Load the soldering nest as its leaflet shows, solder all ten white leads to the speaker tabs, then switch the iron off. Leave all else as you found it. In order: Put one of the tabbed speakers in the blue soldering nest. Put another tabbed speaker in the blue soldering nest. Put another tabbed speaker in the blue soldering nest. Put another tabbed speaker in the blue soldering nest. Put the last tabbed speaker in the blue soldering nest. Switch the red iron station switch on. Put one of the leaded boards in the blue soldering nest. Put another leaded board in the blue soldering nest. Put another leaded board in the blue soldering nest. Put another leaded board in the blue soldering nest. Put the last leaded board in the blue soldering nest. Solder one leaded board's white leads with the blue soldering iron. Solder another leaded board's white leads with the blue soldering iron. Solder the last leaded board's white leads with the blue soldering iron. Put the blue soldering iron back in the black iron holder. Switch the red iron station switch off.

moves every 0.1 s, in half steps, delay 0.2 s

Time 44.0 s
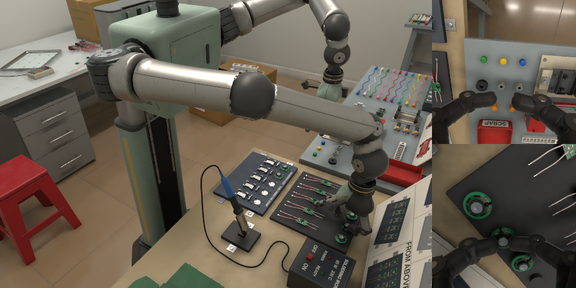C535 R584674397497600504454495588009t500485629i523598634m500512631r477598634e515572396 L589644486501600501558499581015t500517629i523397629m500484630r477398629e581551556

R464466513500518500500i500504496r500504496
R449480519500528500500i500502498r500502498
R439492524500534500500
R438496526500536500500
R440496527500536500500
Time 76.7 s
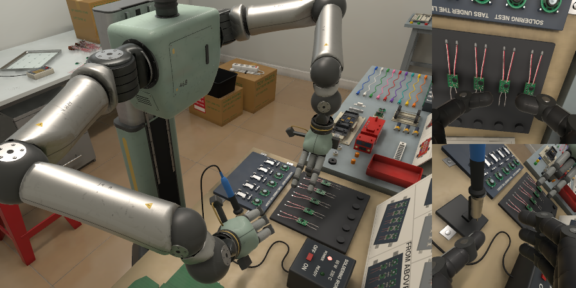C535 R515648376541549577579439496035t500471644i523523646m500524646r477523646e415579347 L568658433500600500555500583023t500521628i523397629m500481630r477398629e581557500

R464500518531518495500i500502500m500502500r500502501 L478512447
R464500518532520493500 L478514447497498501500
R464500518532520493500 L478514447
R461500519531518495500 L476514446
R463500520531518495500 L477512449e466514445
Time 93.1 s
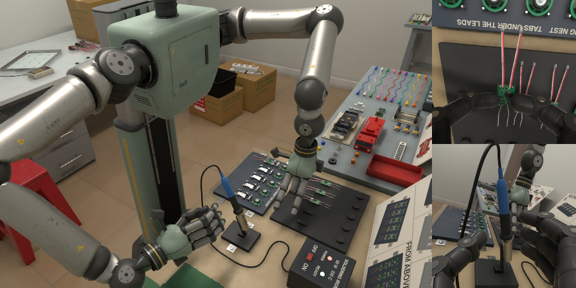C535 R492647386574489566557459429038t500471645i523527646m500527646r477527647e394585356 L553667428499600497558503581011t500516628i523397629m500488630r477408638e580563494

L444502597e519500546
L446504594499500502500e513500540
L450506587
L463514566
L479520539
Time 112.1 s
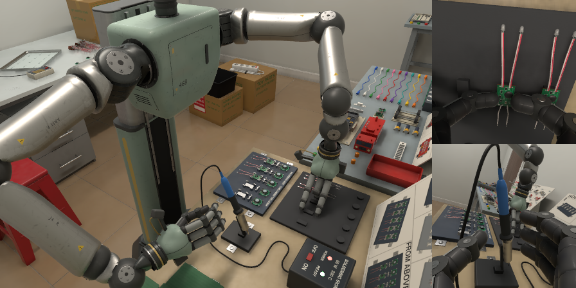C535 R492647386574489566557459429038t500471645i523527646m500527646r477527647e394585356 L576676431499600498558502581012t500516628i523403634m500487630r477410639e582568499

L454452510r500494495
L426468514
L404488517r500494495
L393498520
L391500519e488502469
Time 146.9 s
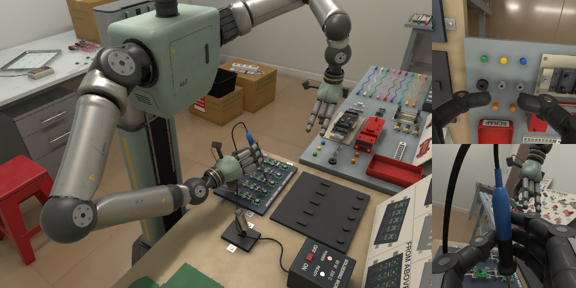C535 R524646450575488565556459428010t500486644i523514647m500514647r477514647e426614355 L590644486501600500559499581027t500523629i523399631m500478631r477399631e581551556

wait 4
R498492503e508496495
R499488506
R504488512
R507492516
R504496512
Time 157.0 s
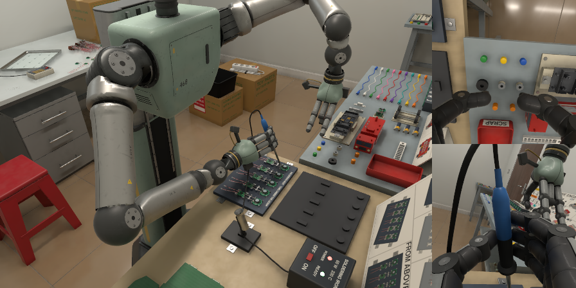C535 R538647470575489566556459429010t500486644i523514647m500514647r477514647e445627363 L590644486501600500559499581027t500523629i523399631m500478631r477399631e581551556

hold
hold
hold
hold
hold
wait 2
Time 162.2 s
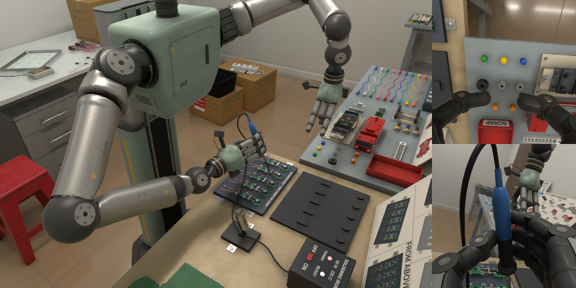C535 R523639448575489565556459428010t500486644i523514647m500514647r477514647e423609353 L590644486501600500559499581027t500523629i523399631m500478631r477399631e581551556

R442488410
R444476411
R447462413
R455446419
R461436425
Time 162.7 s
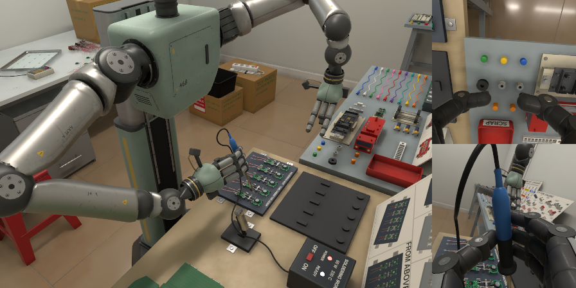C535 R508634424575489565556459428010t500486644i523514647m500514647r477514647e399589354 L590644486501600500559499581027t500523629i523399631m500478631r477399631e581551556

R459446429
R457466435
R468492448
R481514461
R498530476
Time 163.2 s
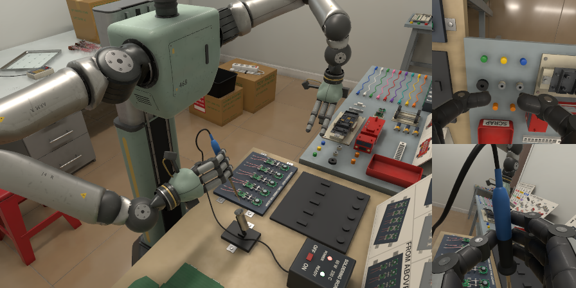C535 R498624405575489565556459428010t500486644i523514647m500514647r477514647e385574361 L590644486501600500559499581027t500523629i523399631m500478631r477399631e581551556

R511538486
R518542490
R520546491
R521548489
R519548488
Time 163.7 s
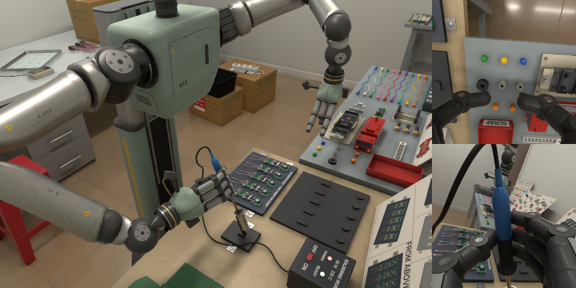C535 R501634400575488565556459428010t500486644i523514647m500514647r477514647e392581357 L590644486501600501559499581027t500523629i523399631m500478631r477399631e581551556

R515538490
R510526494e528516489
R507518497e521512492
R507514497
hold
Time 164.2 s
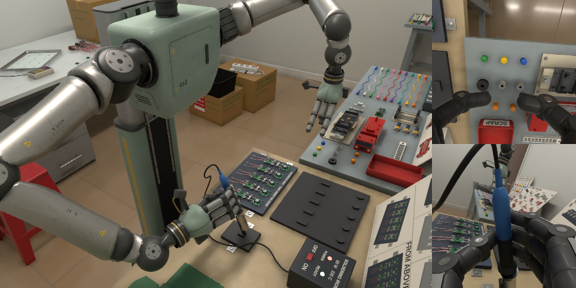C535 R505644398575488565556459428010t500486644i523514647m500514647r477514647e399588354 L590644486501600501559499581027t500523629i523399631m500478631r477399631e581551556

hold
hold
Rt500520490i500486495m500486495r500486495
Rt500507497i500495498m500495498r500495498
Rt500499500i500501500m500501500r500501500
hold
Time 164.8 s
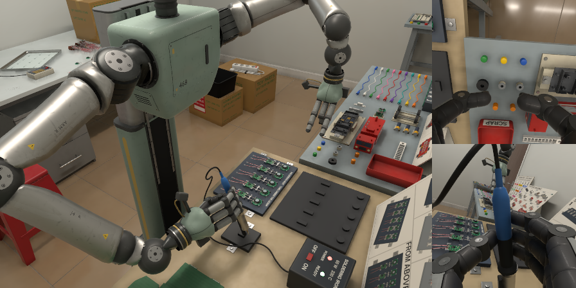C535 R505645397575488565556459428011t500485644i523514647m500514647r477514647e400589354 L590644486501600500559499581027t500523629i523399631m500478631r477399631e581551556

hold
R499500502t500499500i500500499m500500499r500500499
Rt500497500i500503500m500503500r500503500
Rt500492500i500508499m500508499r500508499
Rt500488500i500511499m500511499r500511499
Rt500487501i500511500m500511500r500511500
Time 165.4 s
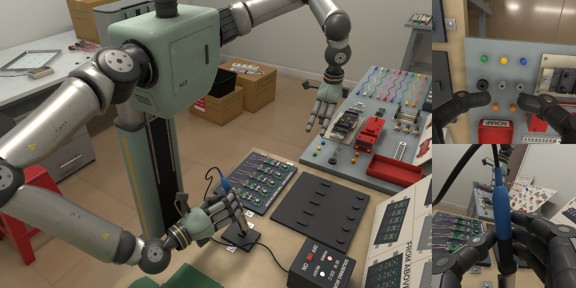C535 R505645397575488565556459428018t500482644i523517647m500517647r477517647e400589354 L590644486501600501559499581027t500523629i523399631m500478631r477399631e581551556

Rt500492501i500507500m500507500r500507500
hold
R496500500
R480502486
R463504469
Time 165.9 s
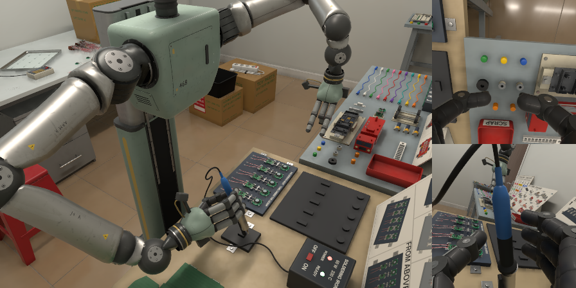C535 R505645397575488565556459428041t500470645i523529647m500529647r477529647e400589354 L590644486501600501559499581027t500523629i523399631m500478631r477399631e581551556

R455506454495498501500
R460504453490494501500
R489502461480488502500
R516500473472484504500
R532494482468482507500
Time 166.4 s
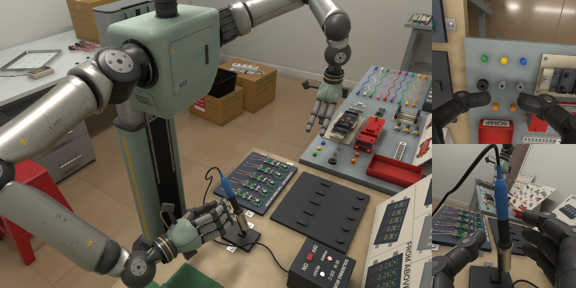C535 R496647387573493568559455432042t500470645i523529647m500529647r477529646e395585355 L589644486501600501559499581027t500523629i523399631m500478631r477399631e581551556

R535494484468480507500
R534494486468480507500
R536494487466482506500
R536494487466482506500
R535496488468480507500
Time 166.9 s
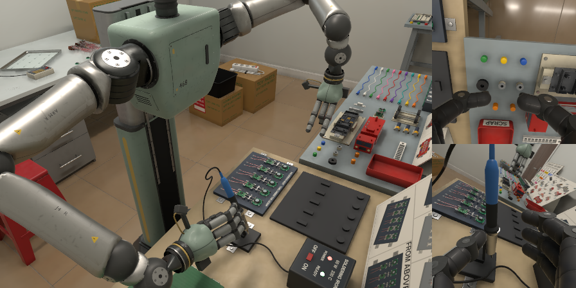C535 R505647382560517578570442459042t500470645i523529647m500529647r477529646e400582353 L590644486501600501559499581027t500523629i523399631m500478631r477399631e581551556

R535496488467480508500
R535496488465482507500e560482478
R536494487466482506500
R535494488468482507500
R537496489468482507500
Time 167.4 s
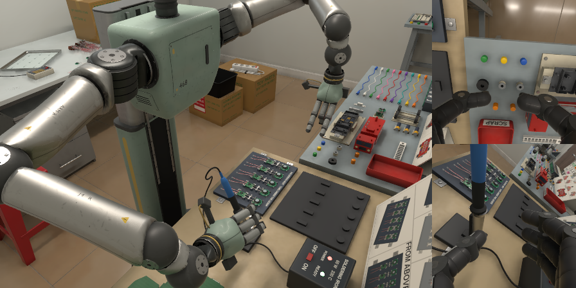C535 R514647378545544578578438490042t500470645i523529647m500529647r477529646e414579348 L590644486501600501559499581027t500523629i523399631m500478631r477399631e581551556

R538496490466480506500
R537496489466480506500
R537494489466482506500
R536496491468482507500
R537496489468482507500
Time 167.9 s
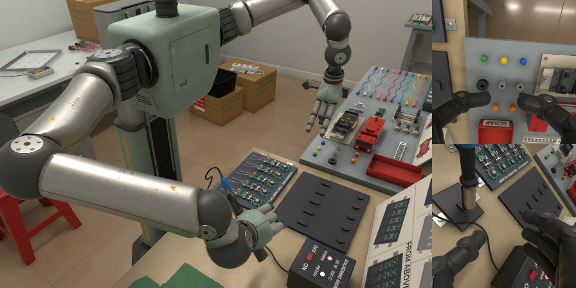C535 R524647374529568568580444522042t500470645i523529647m500529647r477529646e432573345 L590644486501600501559499581027t500523629i523399631m500478631r477399631e581551556

R537496489466480506500
R537496489466480506500e577458511
R534496490466482506500
R533496492466482506500
R536496491467482504500
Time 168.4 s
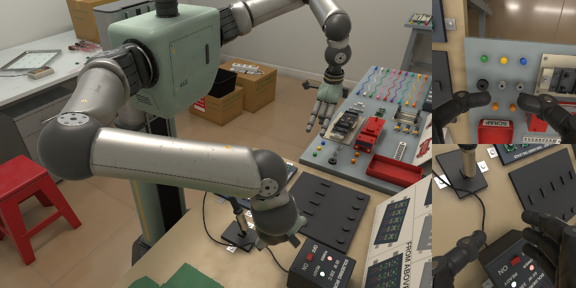C535 R534647370514587548576459551042t500470645i523529647m500529647r477529646e452563347 L590644486501600501559499581027t500523629i523399631m500478631r477399631e581551556

R536498491469482505500
R534498490468482507500
R534498490466482506500
R533498492467482504500
R530498492470484503500
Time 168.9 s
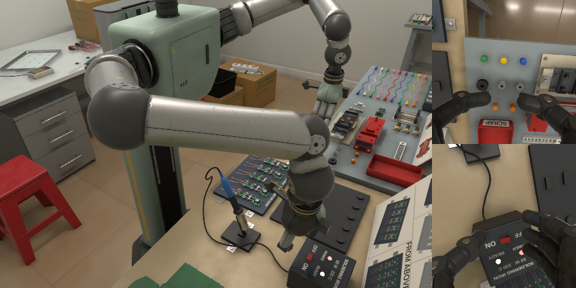C535 R543647366504598521566482573042t500470645i523529647m500529647r477529646e470555354 L590644486501600501559499581027t500523629i523399631m500478631r477399631e581551556

R523506493476486505500
R515512495485490502500
R508510498490496501500
hold
hold
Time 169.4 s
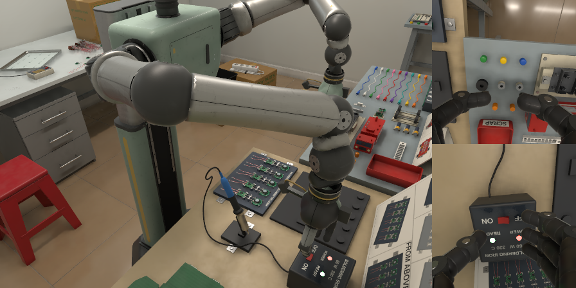C535 R550648364499600501557500582042t500470645i523529647m500529647r477529646e480553360 L590644486501600500559499581027t500523629i523399631m500478631r477399631e581551556

R496498500
hold
hold
Rt500504501i500499501m500499501r500499501
Rt500520503i500493503m500495504r500493503
Rt500542500i500487508m500489507r500487508
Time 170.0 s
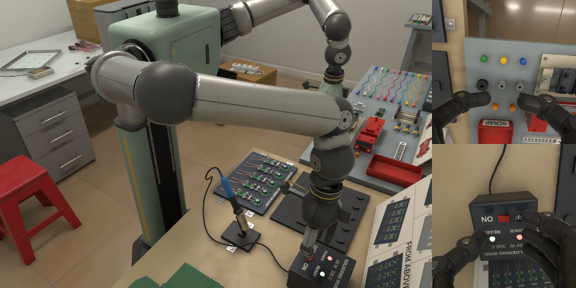C535 R550649364499600499557501582042t500470645i523529647m500529647r477529647e480553360 L590644486501600500559499581027t500523629i523399631m500478631r477399631e581551556

Rt500558489i500483508m500484507r500483508
Rt500555482i500485505m500486504r500485505
hold
Rt500524485i500493499m500489500
Rt500512491m500492500r500496499
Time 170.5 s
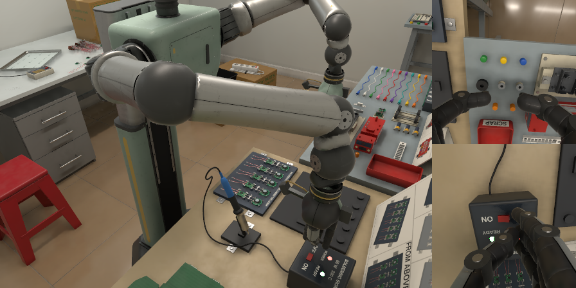C535 R550649364499600499557501582000t500517645i523514656m500527657r477514656e480553360 L590644486501600500559499581027t500523629i523399631m500478631r477399631e581551556

Rt500506494i500493492m500478491r500493492
Rt500491501i500496475m500475475r500493476
Rt500481501i500499460m500478458r500499460
Rt500481502i500510463m500485460r500509462
Rt500483503m500485468r500510480
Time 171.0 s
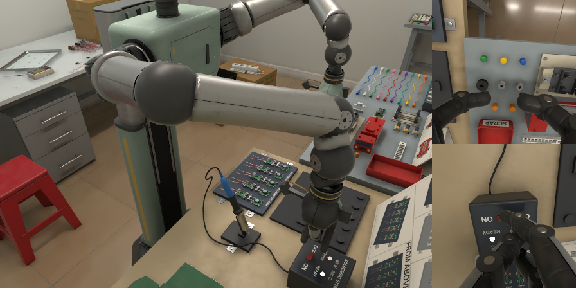C535 R550649364499600499557501582000t500519642i523500639m500527649r477499640e480553360 L590644486501600500559499581027t500523629i523399631m500478631r477399631e581551556

Rt500494499m500494483r500507494
Rt500493500i500503497m500501496r500505497
Rt500495501m500500496r500503497
R499508502t500496502m500499496
R501524505t500499502m500499496
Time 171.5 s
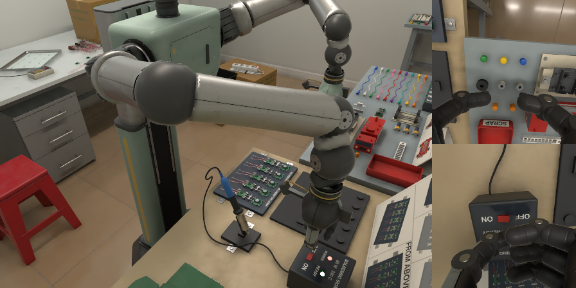C535 R550649364499600499557501582000t500501642i523511609m500514613r477510610e480553360 L590644486501600500559499581027t500523629i523399631m500478631r477399631e581551556

R500536507m500499498e516518505
R501536505m500499499e511514504
R501528503
R499522502t500501500m500499499
R497514501
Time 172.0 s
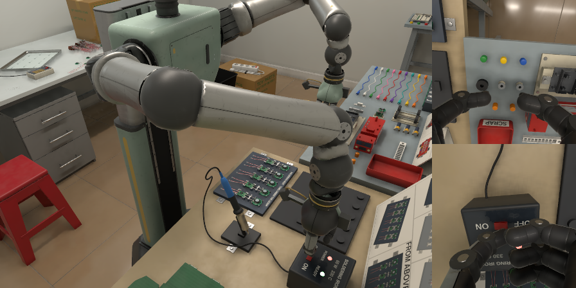C535 R551656365499600500557501582000t500499645i523511608m500512609r477511609e483556361 L590644486501600500559499581027t500523629i523399631m500478631r477399631e581551556

Rt500500501
R497492498
R496472500t500498502
R497456501
R499452502
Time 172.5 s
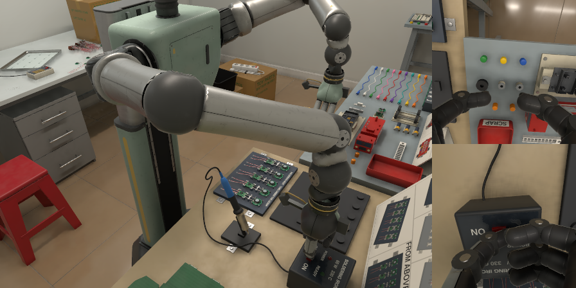C535 R551657365499600500557501582000t500501645i523511608m500512608r477511609e482556361 L590644486501600500559499581027t500523629i523399631m500478631r477399631e581551556

R499466502
R497484501
hold
hold
R497498501
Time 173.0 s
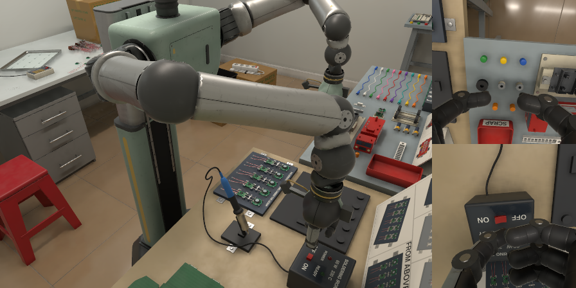C535 R551649365499600499557501582000t500500646i523511608m500512608r477511609e481553361 L590644486501600500559499581027t500523629i523399631m500478631r477399631e581551556

R488494497501498498500
R470486491
R446478484
R426470479
R417466476e426480472
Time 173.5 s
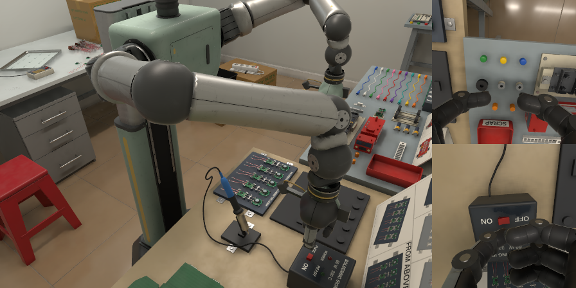C535 R547647364500600500556500583000t500499646i523511608m500512608r477511609e475551358 L590644486500600500559499581027t500523629i523399631m500478631r477399631e581551556

R418466474e426482476
R426468476e435482484
R443476482e450478494
R462484489e471478501
R483492497
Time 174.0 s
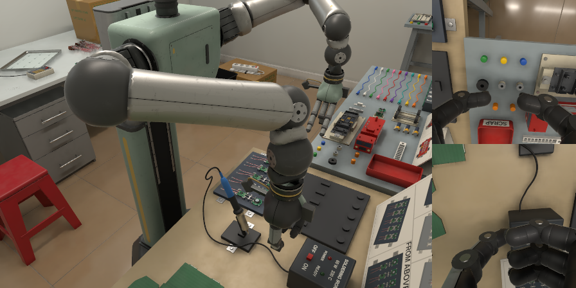C535 R527639357500600500556500583000t500499646i523511608m500512608r477511609e455546352 L590644486501600500559499581027t500523629i523399631m500478631r477399631e581551556

hold
hold
hold
Rt500497501i500501504m500500504r500501504
Rt500479506i500510521m500509521r500509521
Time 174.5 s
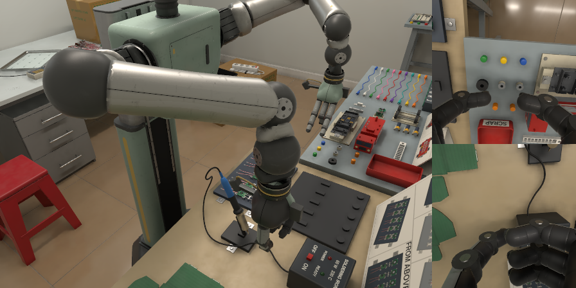C535 R524638356500600500556500583000t500499646i523511608m500512608r477511609e453544352 L590644486501600500559499581027t500523629i523399631m500478631r477399631e581551556

Rt500454507i500534537m500533537r500533536
Rt500439502i500550533m500550533r500550533
Rt500443494i500552516m500552516r500552516
Rt500461491
hold
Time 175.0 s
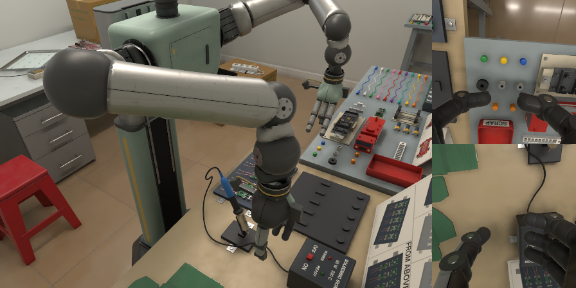C535 R524638356500600500556500583078t500454653i523550648m500550647r477550648e453544352 L590644486501600500559499581027t500523629i523399631m500478631r477399631e581551556

Rt500490496i500505499m500505499r500505499
hold
hold
hold
hold
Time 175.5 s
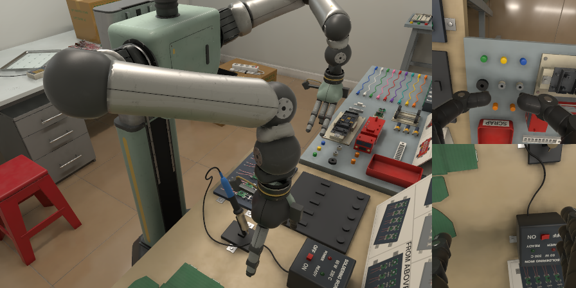C535 R524638356500600500556500583126t500425645i523574647m500574647r477574647e453544352 L590644486501600500559499581027t500523629i523399631m500478631r477399631e581551556

hold
hold
hold
hold
hold
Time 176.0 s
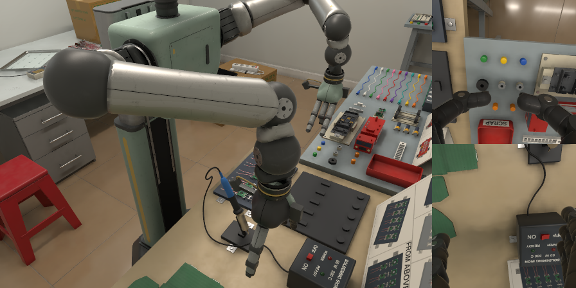C535 R524638356500600500556500583126t500424645i523574647m500574646r477574647e453544352 L590644486501600500559499581027t500523629i523399631m500478631r477399631e581551556

hold
hold
hold
hold
hold
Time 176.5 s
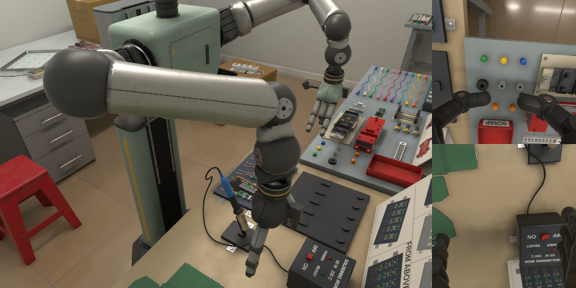C535 R524638356500600500556500583126t500424645i523574647m500574646r477574647e453544352 L590644486501600500559499581027t500523629i523399631m500478631r477399631e581551556

done
